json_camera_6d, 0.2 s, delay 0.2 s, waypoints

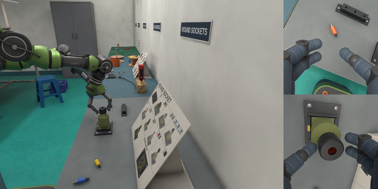R -204 76 925, 20 88 43, 93 -31 19, 43, tips 0 -30 145, 12 30 147, -12 30 147. L -321 -77 1115, 54 70 47, 41 27 -87, 27, tips 0 22 145, 12 -22 147, -12 -21 147. Base. Camera 531, 0 -93 -37
{"right": {"position": [-0.204, 0.076, 0.925], "rotation": [-0.302, -0.356, 0.884, 0.931, -0.309, 0.193], "gripper": 0.043, "thumb": [0.000, -0.030, 0.145], "index": [0.012, 0.030, 0.147], "middle": [-0.012, 0.030, 0.147]}, "left": {"position": [-0.321, -0.077, 1.115], "rotation": [0.738, -0.660, 0.143, 0.408, 0.267, -0.873], "gripper": 0.027, "thumb": [0.000, 0.022, 0.145], "index": [0.012, -0.022, 0.147], "middle": [-0.012, -0.021, 0.147]}, "base": [0.000, 0.000, 0.000]}

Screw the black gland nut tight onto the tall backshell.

{"right": {"position": [-0.204, 0.076, 0.924], "rotation": [-0.815, -0.216, 0.538, 0.568, -0.485, 0.665], "gripper": 0.044, "thumb": [0.000, -0.030, 0.145], "index": [0.012, 0.030, 0.147], "middle": [-0.012, 0.030, 0.147]}, "left": {"position": [-0.321, -0.077, 1.115], "rotation": [0.738, -0.660, 0.143, 0.408, 0.268, -0.873], "gripper": 0.028, "thumb": [0.000, 0.023, 0.145], "index": [0.012, -0.022, 0.146], "middle": [-0.012, -0.022, 0.147]}, "base": [0.000, 0.000, -0.001]}
